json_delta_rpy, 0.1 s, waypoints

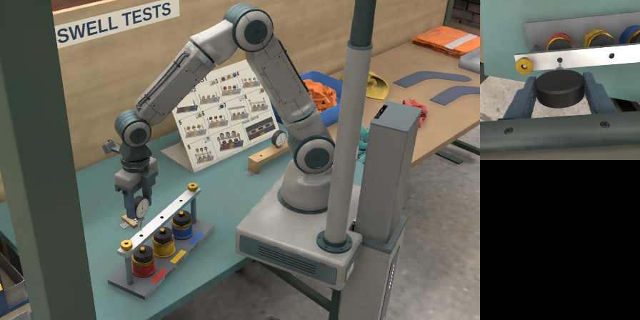R 372 347 1062, 0 0 -100, -2 -100 0, 55. Base. Camera -413 1325 1967, 39 -76 -53, -88 -47 2

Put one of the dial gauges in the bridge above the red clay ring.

{"arm": {"position": {"x": 0.5, "y": 0.2, "z": -8.4}, "rotation": {"roll": -0.2, "pitch": 0.0, "yaw": -0.5}, "grip": 0.40}}
